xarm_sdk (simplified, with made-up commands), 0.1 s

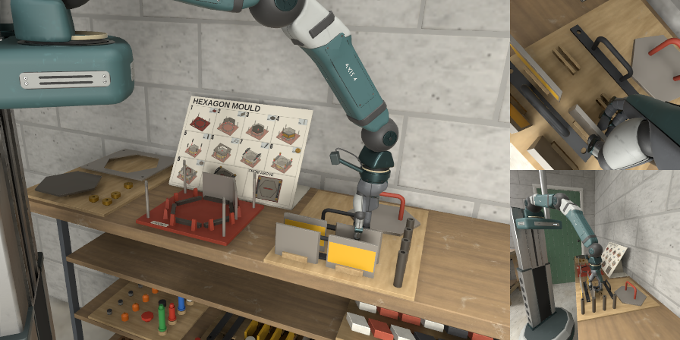R 613 -24 74, -38 -47 -80, 50 62 -60, 0, tips 19 59 114, 24 74 97, 5 75 103. Base. Camera 96 -760 553, 32 88 -35, 94 -33 3
arm.set_servo_cartesian([613.0, -24.0, 73.8, -143.0, 0.0, 141.5])
arm.set_gripper_position(4)
arm.move_thumb(19.1, 58.8, 114.2)
arm.move_index(23.6, 73.5, 96.9)
arm.move_middle(4.8, 74.9, 103.1)
base.move(0.0, 0.0, 0.0)

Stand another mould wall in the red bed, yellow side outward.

arm.set_servo_cartesian([613.0, -24.0, 73.8, -142.9, -0.1, 141.5])
arm.set_gripper_position(0)
arm.move_thumb(23.6, 74.0, 101.6)
arm.move_index(23.6, 73.4, 96.9)
arm.move_middle(4.8, 74.4, 103.2)
base.move(-0.1, 0.0, 0.0)
